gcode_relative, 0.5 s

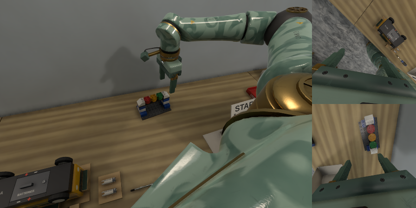R 395 -403 198, 0 0 -100, 93 -37 0, 80. L 371 374 427, 0 0 -100, 0 -100 0, 110. Base. Head -45 50. Camera 110 -55 600, 45 -45 -77, -71 -71 0

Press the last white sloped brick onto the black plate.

M2
